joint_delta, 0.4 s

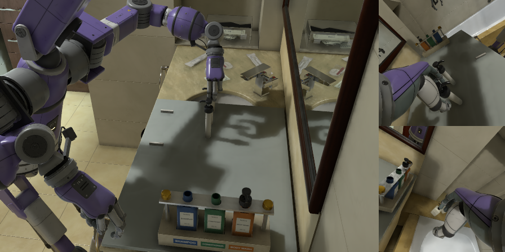R joints 150 82 -107 132 75 -75 52, 441 -280 276, -1 1 -100, 100 0 -1, 50, tips 15 14 124, 24 79 125, 6 79 125, -10 40 66. L joints 97 97 -80 90 129 -69 -80, 375 469 152, 0 0 -100, -45 89 1, 50, tips 15 -14 124, 24 -79 125, 6 -79 125, -10 -40 66. Torso joints 410. Base. Camera 826 -669 921, -34 72 -60, 90 43 0

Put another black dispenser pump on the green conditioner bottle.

R500500500500500500500499t500500500i500500500m500500500r500500499 L494501494502502511494487t500494500i500508500m500508500r500500499 B500500500
